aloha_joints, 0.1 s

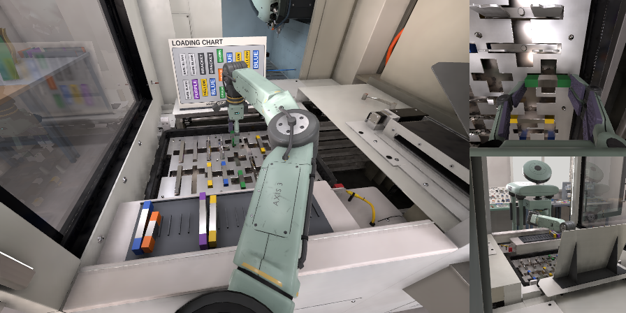R joints 35 106 -100 53 -71 92 -74, 884 -102 94, 0 0 -100, 100 0 0, 76. Torso joints 616. Base. Head -8 41. Camera 240 -11 542, 75 -10 -66, -14 -99 0
[0.614, 1.853, -1.748, 0.921, -1.240, 1.604, -1.286, 0.64, 0.616, 0.000, 0.000, 0.000, -0.137, 0.718]

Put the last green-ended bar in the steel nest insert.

[0.614, 1.850, -1.749, 0.922, -1.242, 1.601, -1.285, 0.56, 0.616, 0.000, 0.000, 0.000, -0.136, 0.718]
